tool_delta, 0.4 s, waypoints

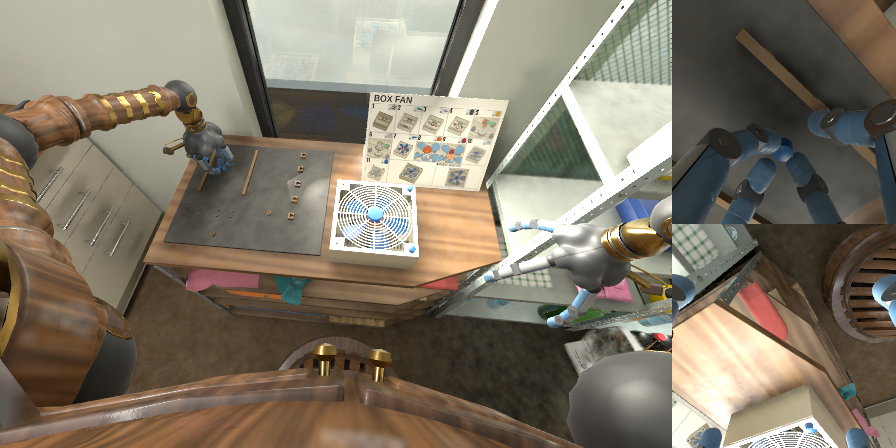R 449 607 222, -14 99 10, -98 -12 -16, 195, tips 0 -110 179, 109 0 179, 0 109 179, -109 0 179. L -425 776 682, 0 100 0, -99 0 12, 47, tips 0 43 178, 16 -1 180, 0 -24 179, -16 0 180. Base. Head 6 60. Camera 820, 0 87 50, 100 0 0

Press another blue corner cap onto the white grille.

R500499500t500500500i500500500m500500500r500500500 L499482515500500500501t500499501i493500497m500500500r507500497 B500500500 E499500
